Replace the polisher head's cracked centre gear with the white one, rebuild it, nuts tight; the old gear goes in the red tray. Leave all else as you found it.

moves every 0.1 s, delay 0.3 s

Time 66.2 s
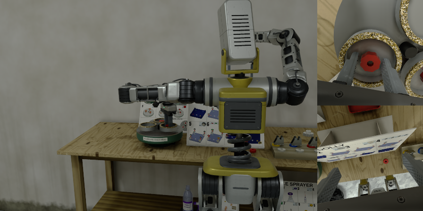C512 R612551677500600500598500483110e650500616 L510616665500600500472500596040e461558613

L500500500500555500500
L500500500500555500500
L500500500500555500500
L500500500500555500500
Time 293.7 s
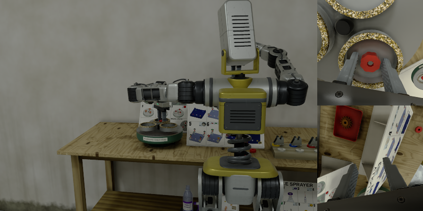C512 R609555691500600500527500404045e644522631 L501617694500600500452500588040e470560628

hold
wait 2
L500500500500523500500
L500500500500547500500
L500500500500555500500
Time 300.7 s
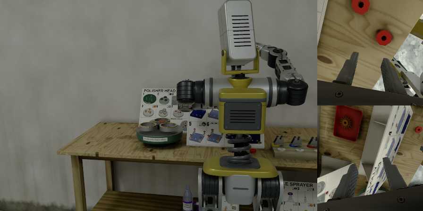C512 R609555691500600500527500404045e644522631 L598628620500600500500500400041e534580652

hold
hold
L500500500
L500501500
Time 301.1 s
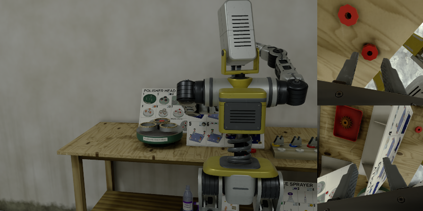C512 R609555691500600500527500404045e644522631 L605633614500600500516500401041e542585649

L500503501500501500500
L500506501
L500510501500502500500
L501513501501503500500
L501513501501504500500
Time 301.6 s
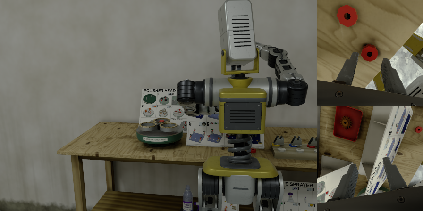C512 R609555691500600500527500404045e645522631 L605634614500600500515500401041e542585649

L500513500500504500500
L500511500
L501508500500501500500
L501504500500501500500
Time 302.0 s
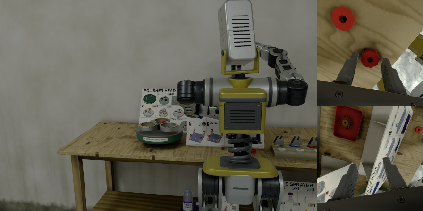C512 R609555691500600500527500404045e645522631 L606640615500600500510500401041e542587648

L500501500
hold
hold
L500499500500500500460
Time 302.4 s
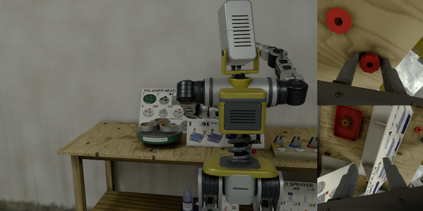C512 R609555691500600500527500404045e645522631 L606643615500600500508500400041e542588647

hold
hold
hold
hold
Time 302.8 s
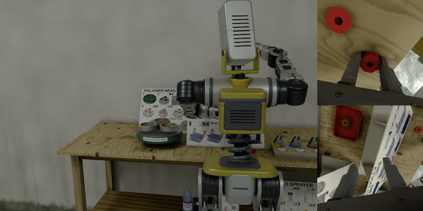C512 R609555691500600500527500404045e645522631 L606642615500600500508500400030e542588647

hold
L499495501
L497489502500499500500
L488484506500496500500
L478481511500492500500
L468481517500488500500e464488509
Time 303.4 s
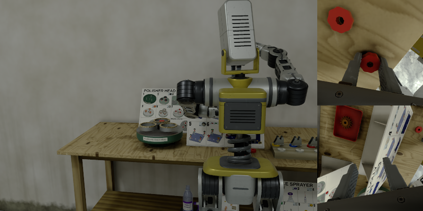C512 R609555691500600500527500404045e645522631 L605641615500600500508500400030e541587648

L460482521500486500500
L457483522499485500500
L456483523500485501500
L456483523500485501500
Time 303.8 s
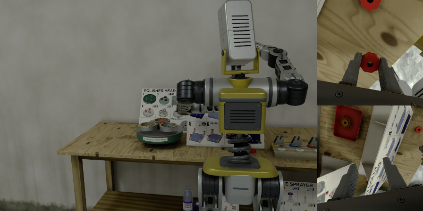C512 R609555691500600500527500404045e645522631 L594633621501600500522500403030e532584651

L456483523500484501500
L456483523500484501500
L456482523500485500500
L456482523500485500500
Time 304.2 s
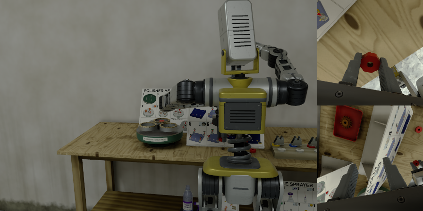C512 R609555691500600500527500404045e645522631 L575625631501600500544500410030e508578650

L456483523500484501500
L456483522500484501500
L456483523500485500500
L456483523500485500500
